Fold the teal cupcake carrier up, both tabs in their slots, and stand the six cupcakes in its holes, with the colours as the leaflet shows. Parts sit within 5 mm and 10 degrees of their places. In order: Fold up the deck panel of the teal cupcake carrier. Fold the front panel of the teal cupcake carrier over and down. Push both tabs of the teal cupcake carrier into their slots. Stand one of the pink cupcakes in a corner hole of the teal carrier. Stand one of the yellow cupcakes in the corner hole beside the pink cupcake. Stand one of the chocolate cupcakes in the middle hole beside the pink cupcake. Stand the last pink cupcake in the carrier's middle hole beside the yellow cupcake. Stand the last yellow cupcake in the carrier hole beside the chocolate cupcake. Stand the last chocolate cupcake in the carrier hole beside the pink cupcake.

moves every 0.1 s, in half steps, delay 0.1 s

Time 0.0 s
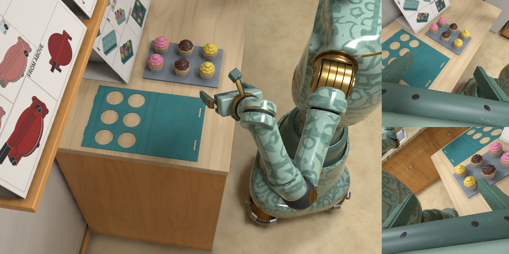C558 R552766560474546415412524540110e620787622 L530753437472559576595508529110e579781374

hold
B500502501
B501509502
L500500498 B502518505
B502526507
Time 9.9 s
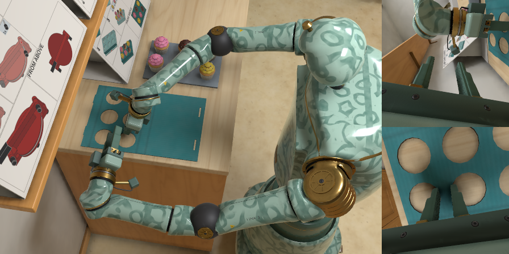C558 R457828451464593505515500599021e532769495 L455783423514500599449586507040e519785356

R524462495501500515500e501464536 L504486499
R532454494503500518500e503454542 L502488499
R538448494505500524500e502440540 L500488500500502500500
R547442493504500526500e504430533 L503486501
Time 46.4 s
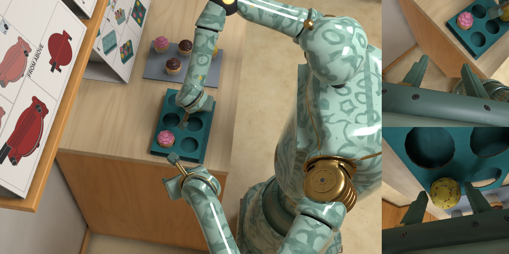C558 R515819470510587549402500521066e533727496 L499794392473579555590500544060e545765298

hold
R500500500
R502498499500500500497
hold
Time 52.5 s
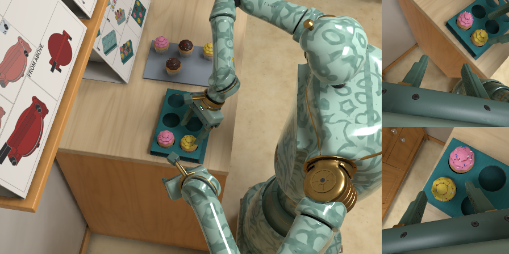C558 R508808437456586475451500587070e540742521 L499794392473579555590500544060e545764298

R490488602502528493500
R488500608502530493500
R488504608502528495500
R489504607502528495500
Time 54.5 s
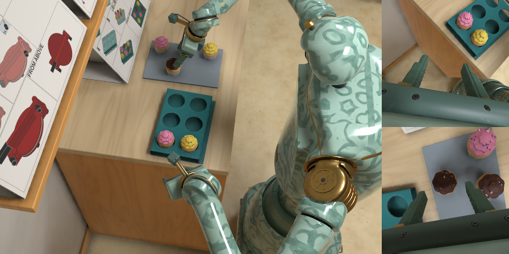C558 R496812512460591507518500598070e574744551 L499794392473579555590500544060e545764298

R482544503500500500497
R490524502
R496514501501500502497
R496506501
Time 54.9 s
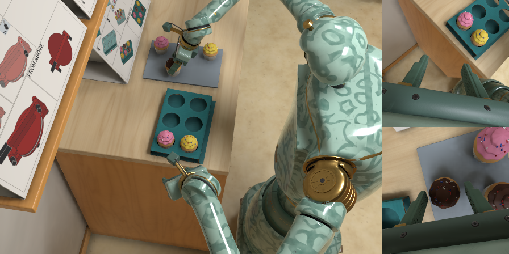C558 R493819512460591507518500598064e571746550 L499794392473579555590500544060e545765298

R500502500500500500497
hold
R502500499500500500497
hold
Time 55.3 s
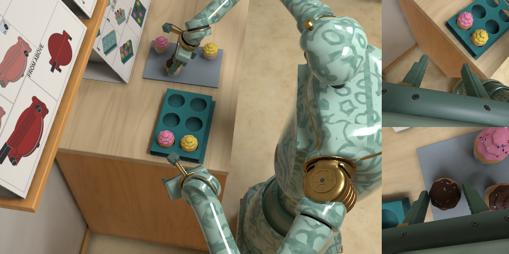C558 R493819512460591507518500598058e571746550 L499794392473579555590500544060e545765298

R500498500500500500497
R500498500
hold
hold
hold
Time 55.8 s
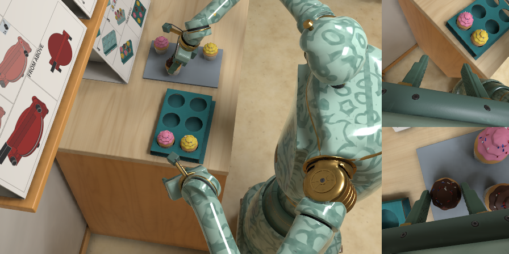C558 R493819512460591507518500598055e570746550 L499794392473579555590500544060e545765298

R502498499500500500497
R501498497500500500496
hold
R500498500
hold
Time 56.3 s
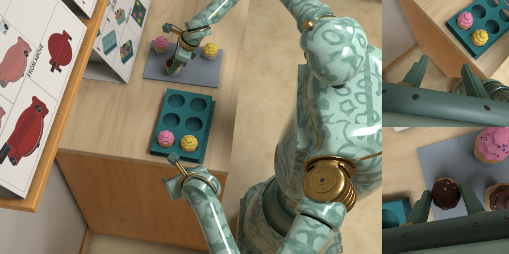C558 R493819512460591507518500598052e570746550 L499794392473579555590500544060e545765298

hold
R501456491500498500500
R500418478500494500500
R499422451500490500497
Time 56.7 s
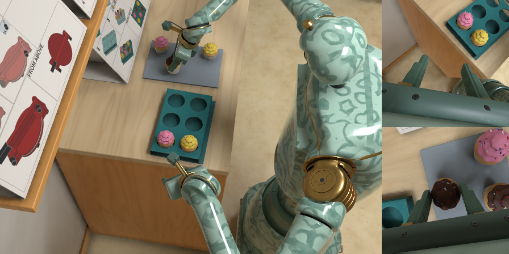C558 R493811510460591506516500599051e571743550 L499794392473579555590500544060e545765298

R499450425500488500509
R497478407500486500500e452480469
R496496399500484500497e443486462
R497504396500486500509
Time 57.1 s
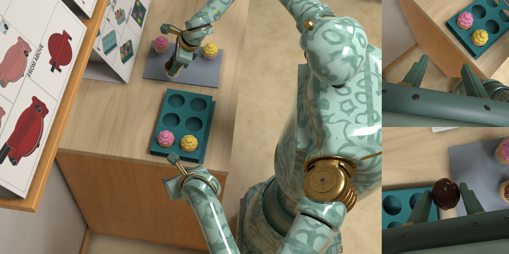C558 R492805492459591503506500600051e562738544 L499794392473579555590500544060e545764298

R499506396500486500500
R499504396500486500500
R499506397498484501500
R499506396498484501500
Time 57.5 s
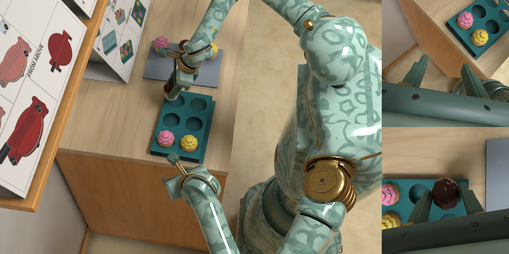C558 R492806472460592499497499600050e552738536 L499794392473579555590500544060e545765298

R500504404498486501500e450498438
R500502438e469496458
hold
hold
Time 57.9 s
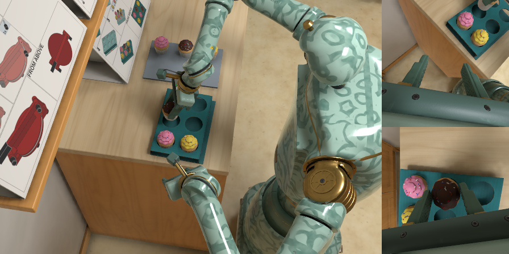C558 R492807456460591496489500599050e542739524 L499794392473579555590500544060e545765298

hold
hold
hold
R502526499
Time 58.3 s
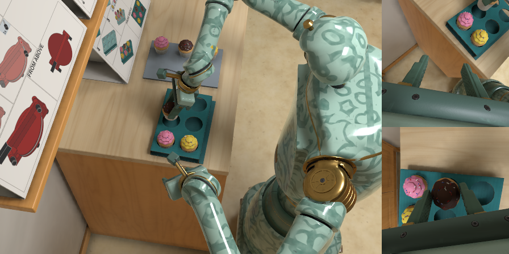C558 R492807456460591495489500599050e542739524 L499794392473579555590500544060e545765298

R500552500
R500556500
R501544502
R503528501
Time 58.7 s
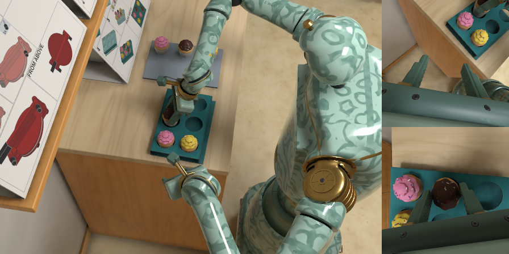C558 R492818456460591495489500599050e541745523 L499794392473579555590500544060e545765298

R503518501500500500514
hold
hold
hold
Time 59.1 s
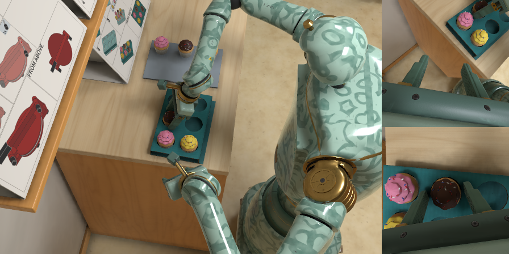C558 R492820456460591495489500599064e541747523 L499794392473579555590500544060e545765298

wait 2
R506456504500502500506
R512416515500504500500
R512414543500508500500
R506442571500512500500
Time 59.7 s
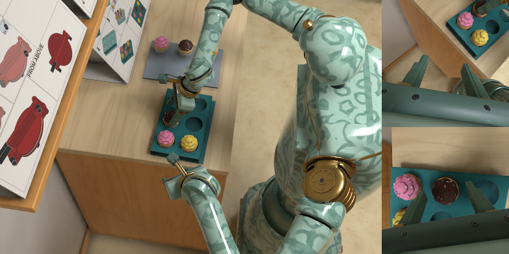C558 R494809459459591496491501600070e545740527 L499794392473579555590500544060e545765298

R499470592502514499500
R494492603502514499500e552492551
R494500607500516500500e556500551
R493502605500516500500e557502549
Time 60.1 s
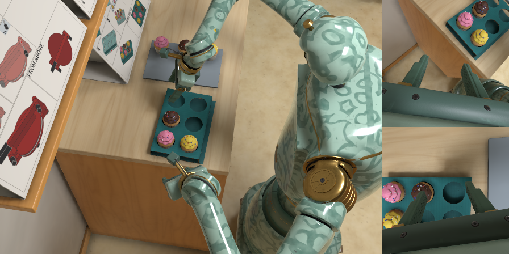C558 R492804479459591501501500600070e556738539 L499794392473579555590500544060e545765298

R494504607500514500500
R494502607500514500500
R493502605502516499500
R493500605502516499500
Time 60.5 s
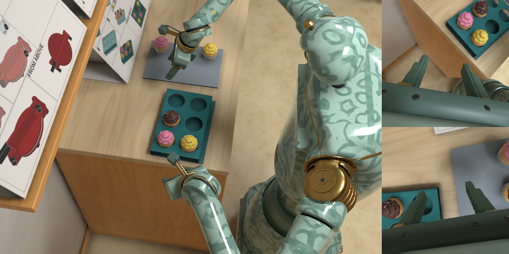C558 R491804499459591504511501599070e565739546 L499794392473579555590500544060e545764298

R493500605500514500500
R494502607500514500500
R494502607503516501500
R495502598503514501500
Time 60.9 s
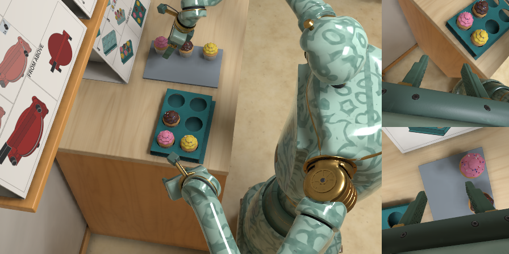C558 R489805522461592508522501598070e574741551 L499794392473579555590500544060e545764298

R498500561500508500500
R500498522500504500500
hold
R499498498
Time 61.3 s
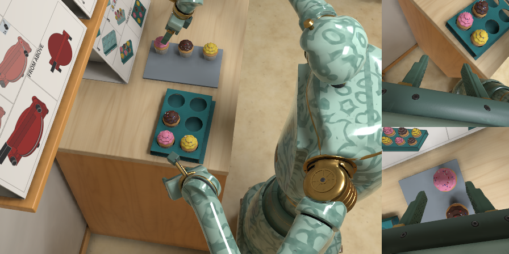C558 R488805536461592511528500596070e577743553 L499794392473579555590500544060e545764298

hold
hold
R484534504e480506493
R471566509e465516486
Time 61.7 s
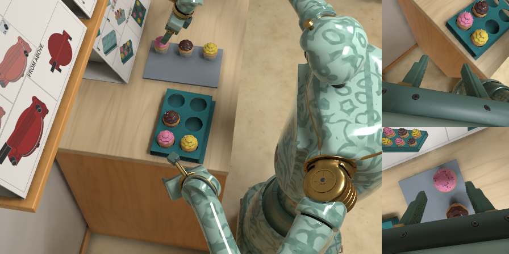C558 R488806536461591511529500596070e577742553 L499794392473579555590500544060e545764298

R471566509
R483544506501500502497
R493524503501500502496
R496514501
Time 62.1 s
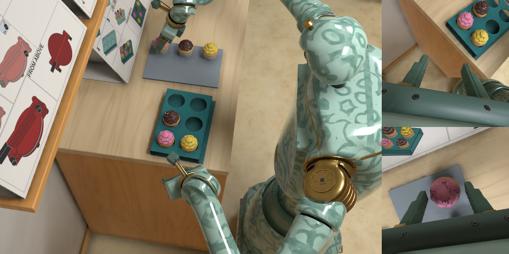C558 R482818537461591511529500596066e571747550 L499794392473579555590500544060e545764298

R496506500500500500497
R500502500
hold
R503498501500500500497
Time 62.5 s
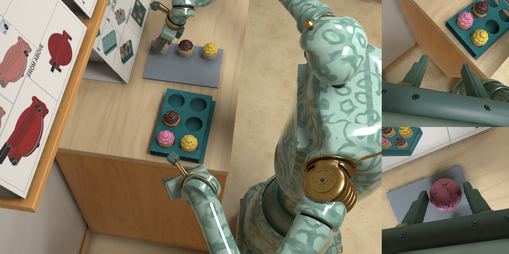C558 R482819537461591511529500596063e570747550 L499794392473579555590500544060e545764298

hold
R500500500500500500497
hold
R500498500500500500497
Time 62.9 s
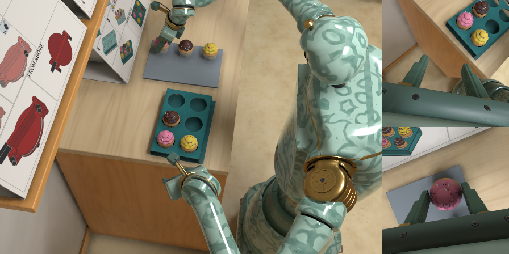C558 R482819537461591511528500596057e570747550 L499794392473579555590500544060e545764298

R500498500
hold
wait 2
R502498499500500500497
R502498499500500500496
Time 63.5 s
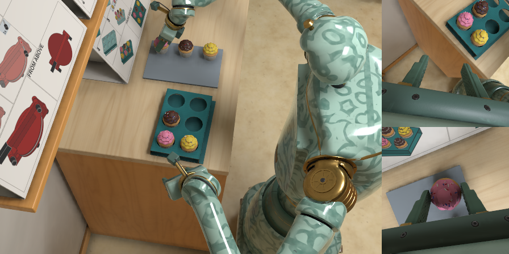C558 R481819537461591511529500596054e570747549 L499794392473579555590500544060e545764298

hold
hold
hold
R502456495501496502500
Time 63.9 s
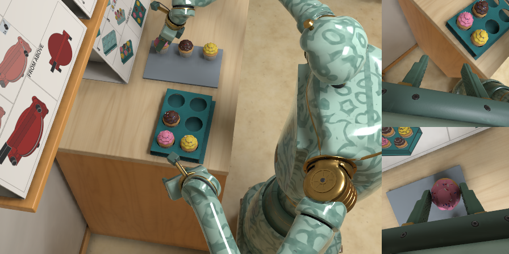C558 R482819537461591511529500596051e570747550 L499794392473579555590500544060e545764298

R504416488500494500500
R509402473500492500497
R513412455500490500509
R521444432500488500497
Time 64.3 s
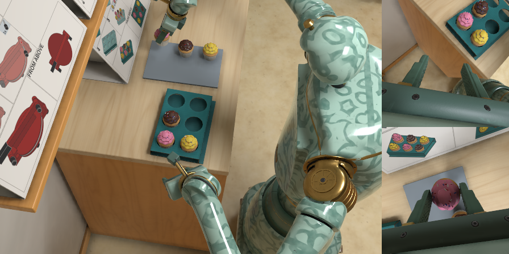C558 R483803533460591510524500597050e573742551 L499794392473579555590500544060e545764298

R529472412499486498496
R531488402499488498509e492486495
R532494400500488500500e483482489
R534498397500486500497
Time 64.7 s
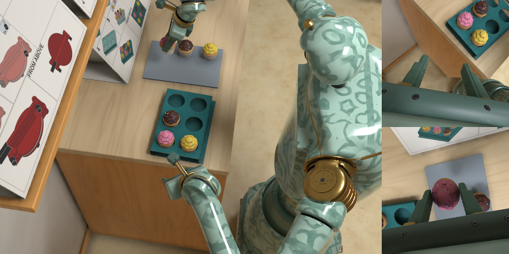C558 R489798515459591507515500599048e573738550 L499794392473579555590500544060e545765298

R534500399497486499500
R534500399497488499500
R533498402500488500496
R534498399500486500509
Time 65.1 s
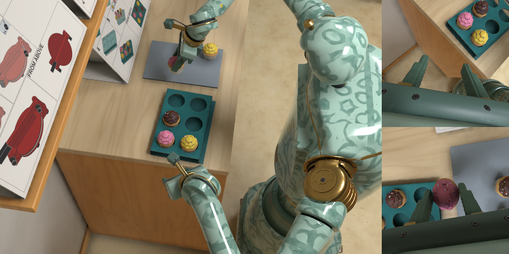C558 R497798491459591502505500600045e565735546 L499794392473579555590500544060e545764298

R535498401499486498497
R533498402499488498509e448486458
R532500400500488500500e445482450
R531500402498486501500
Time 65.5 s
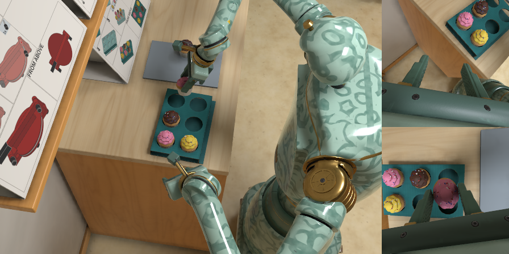C558 R504798472459591499497499600045e557734539 L499794392473579555590500544060e545765298

R533506406498486501500
R529538425500488500500
R519560448500490500500
R509546473
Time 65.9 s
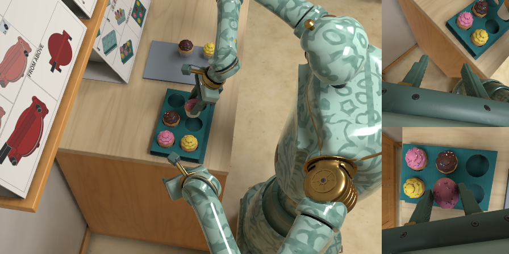C558 R510805453459591495487499599046e544736526 L499794392473579555590500544060e545765298

R503516492
hold
hold
hold
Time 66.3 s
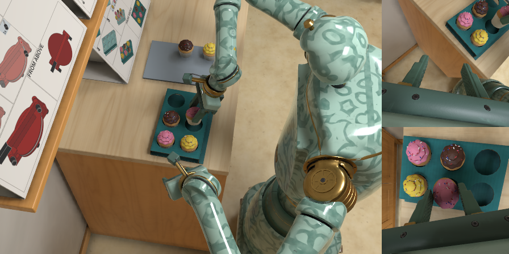C558 R511807452459591494486500599046e543737525 L499794392473579555590500544060e545765298

hold
R501500502
hold
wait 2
R500526500
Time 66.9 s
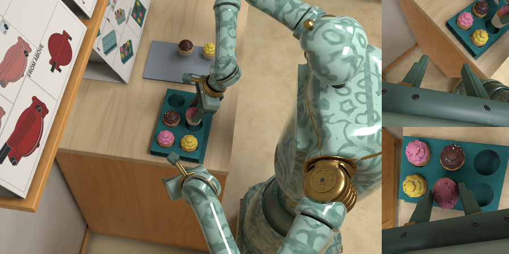C558 R511807453459591494486500599046e543737525 L499794392473579555590500544060e545765298

R500552500
R500556500
R502544499
R503528501
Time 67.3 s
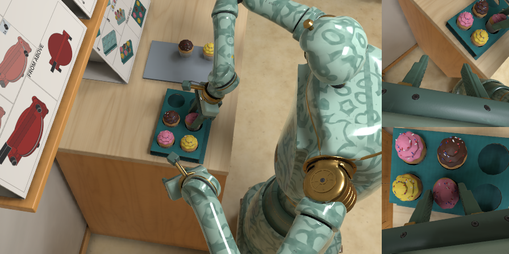C558 R510817453460591494486500599046e542743524 L499794392473579555590500544060e545765298

R503516501500500500518
R503508501
R500506500
hold
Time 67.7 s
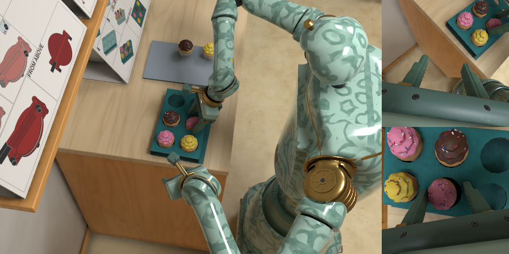C558 R510820453460591494486500599064e542746524 L499794392473579555590500544060e545765298

hold
hold
hold
R508456505500504500506e506468504
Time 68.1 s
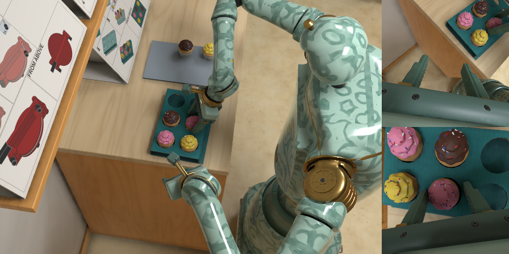C558 R510820453460591494486500599064e541746524 L499794392473579555590500544060e545765298

R516416513500508500500e516442515
R522414536500512500500e534442538
R526436563499516498500e551460555
R526466586499520498500e566480567
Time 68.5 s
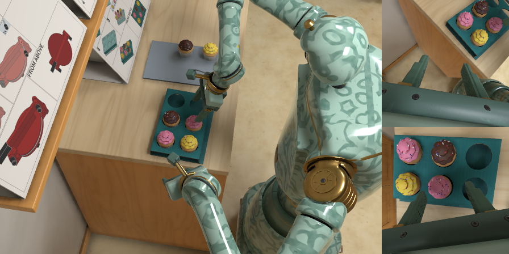C558 R514806458459591497492500600070e545737528 L499794392473579555590500544060e545764298

R527488599501522497500e576492571
R528500603501522497500
R528504603501522497500
R527504603499522498500
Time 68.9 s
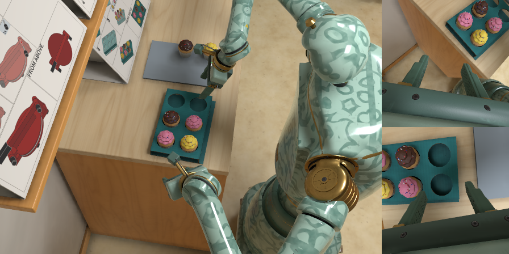C558 R519804479460592503508501600070e561735543 L499794392473579555590500544060e545764298

R527502603499522498500
R528502603502522499500
R528502603502522499500
R528502603501522497500
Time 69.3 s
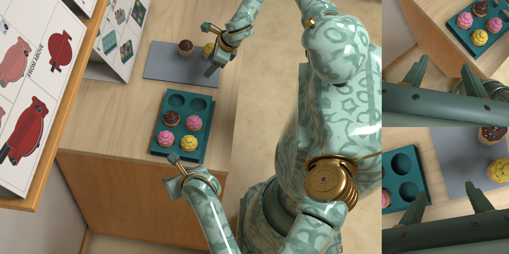C558 R524804501462592508524501597070e583740555 L499794392473579555590500544060e545764298

R528502603501522497500
R529502604501522497500
R526502597502522499500e584536502
R516500560502514499500
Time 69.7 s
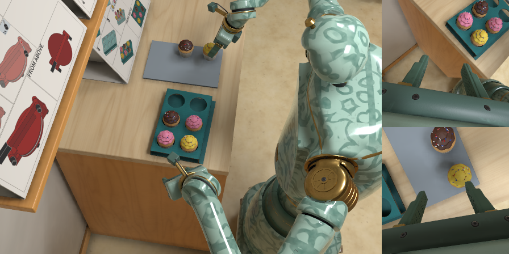C558 R530805523465593514539501592070e605746559 L499794392473579555590500544060e545764298

R504500522
hold
hold
R488534509
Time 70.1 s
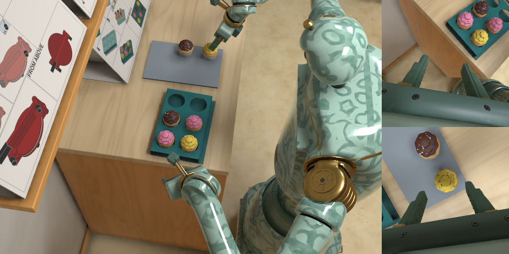C558 R531805528466593516543500590070e612749558 L499794392473579555590500544060e545765298

R478568515
R480564514
R486544508500500500497
R491524505501500502496
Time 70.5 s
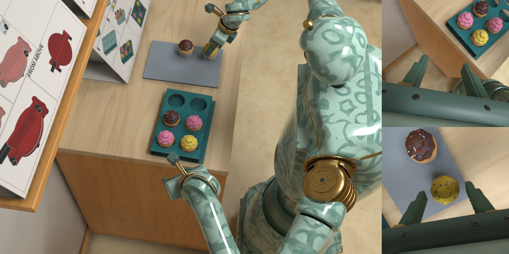C558 R527816531466593516543500590070e607749559 L499794392473579555590500544060e545765298

R495516504
R498508501500500500497
hold
hold
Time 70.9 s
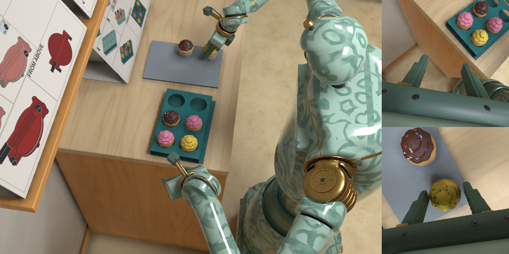C558 R526819531466593516543500590063e605749559 L499794392473579555590500544060e545765298

R502498499500500500497
hold
R500498500498500501497
hold
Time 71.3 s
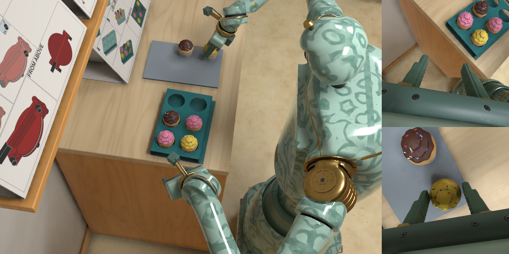C558 R526819531466593516543500590057e605749559 L499794392473579555590500544060e545765298

R500500500500500500497
hold
hold
hold
hold
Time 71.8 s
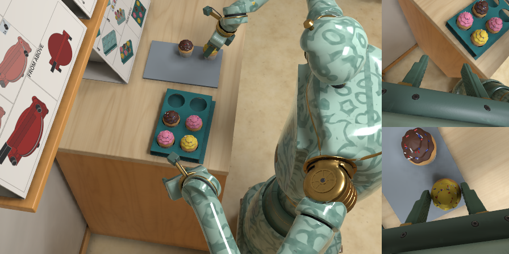C558 R526819531466593516543500590054e605749559 L499794392473579555590500544060e545765298

hold
hold
R502500499500500500497
R502500499500500500496
R500500500500500500509
R500500500500500500497
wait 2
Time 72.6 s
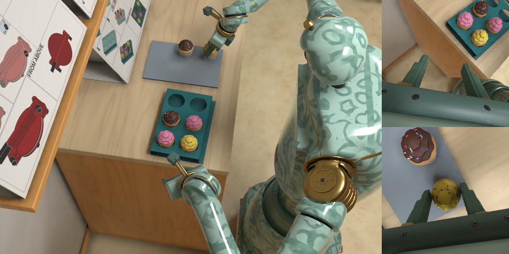C558 R526819531466593516543500590051e605749559 L499794392473579555590500544060e545765298

R500498500500500500496
R500498500500500500509
R500498500500500500497
hold
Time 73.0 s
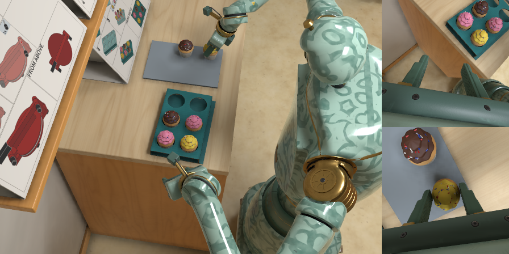C558 R526819531466593516543500590049e605749559 L499794392473579555590500544060e545765298

R502492499
R498460494500496500496
R492428484500494500509
R479426463500490500497
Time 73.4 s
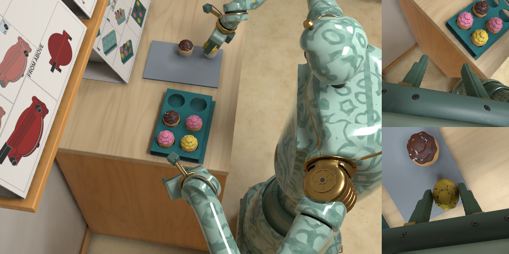C558 R526814530466593515541500591046e606749559 L499794392473579555590500544060e545765298

R465446443500486500509e444472498
R455474427500486500500e417468491
R452494418500486500497e404470483
R453506415500484500509e407480480
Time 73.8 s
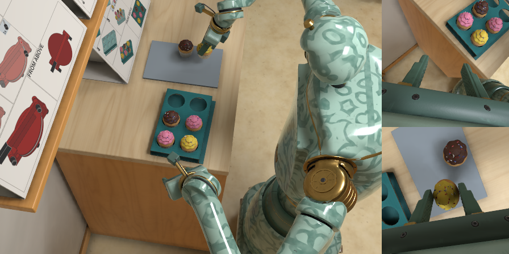C558 R517805515465593512531500595046e590742557 L499794392473579555590500544060e545764298

R453506415499484503500e408482471
R455506416499486503500
R453504415500486500500
R452504413500484500500
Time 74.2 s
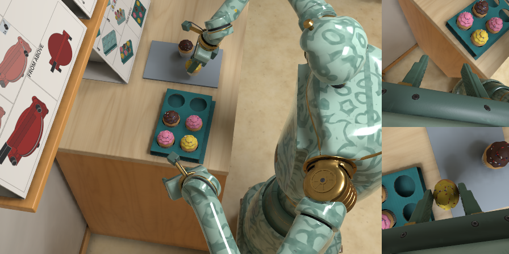C558 R507806497463593508521500598046e570739549 L499794392473579555590500544060e545765298

R453504415498484501500
R453504415498484501500
R455504421499486503500
R473502451499492503500
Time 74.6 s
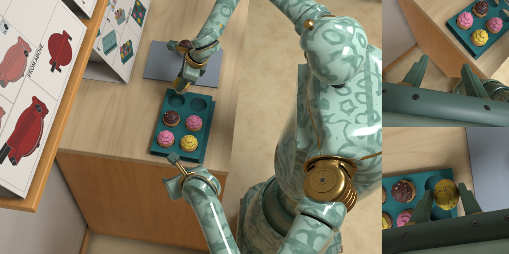C558 R498807481463593504511500599046e557739540 L499794392473579555590500544060e545765298

R491500482
hold
hold
R501526502e497506499
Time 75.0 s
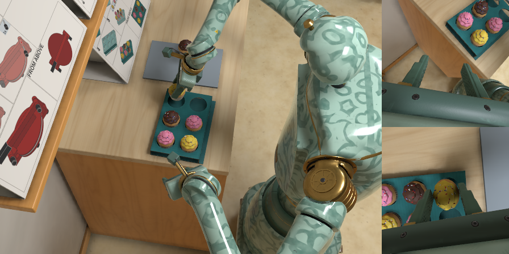C558 R496807476462592503508500600046e552740536 L499794392473579555590500544060e545765298

R498552501
R500554500
R502542499
R503528501
